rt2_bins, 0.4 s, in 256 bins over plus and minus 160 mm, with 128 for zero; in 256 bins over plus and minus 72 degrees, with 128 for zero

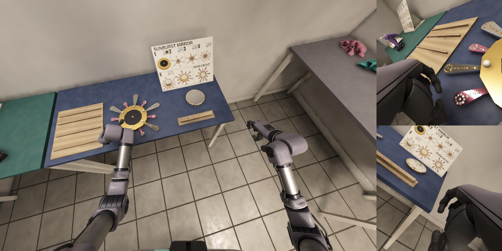R 470 -350 135, 13 4 -99, 96 25 13, 20, tips 16 22 108, 23 71 109, 5 43 74, -11 40 66, -27 38 60. L 465 458 38, 0 0 -100, -18 -98 0, 3, tips 16 -33 107, 22 -58 109, 5 -43 74, -11 -40 65, -27 -37 59. Base. Head 0 66. Camera 220 0 786, 41 0 -91, 0 -100 0

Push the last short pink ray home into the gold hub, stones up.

0 128 128 128 128 128 128 201 128 128 128 128 128 128 128 128 128 128 128 128 128 128 128 129 128 110 128 128 128 244 127 129 129 128 126 129 128 128 128 128 128 129 128 128 128 128 128 128 128 128
